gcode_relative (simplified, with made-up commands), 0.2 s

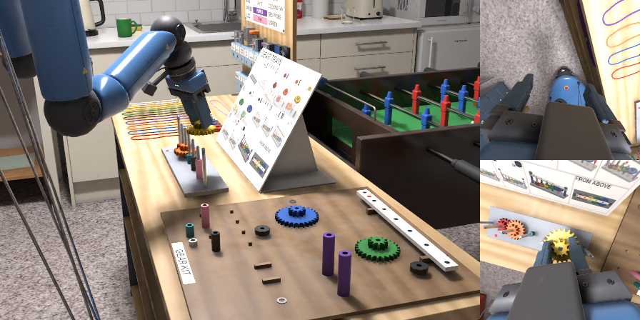R 447 -56 155, 34 3 -94, 12 -99 1, 33. L 349 538 154, 0 0 -100, 60 -80 0, 94. Base. Camera -214 -1207 524, 52 78 -34, 83 -56 -3

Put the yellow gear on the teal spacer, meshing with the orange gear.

T1 G91 G1 X7.4 Y45.5 Z-4.9 A0.2 B0.1 C-1.9 S0.0
